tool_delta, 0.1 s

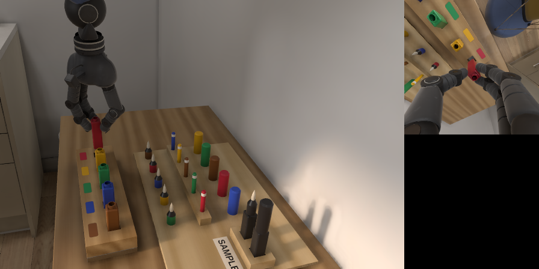R -223 383 742, -2 99 12, -94 -6 33, 14, tips 0 -19 177, 15 18 179, -15 17 178. Camera 517, 3 47 88, 100 -6 0

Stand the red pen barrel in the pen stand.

R501499511501502501486t500512495i500488495m500492497
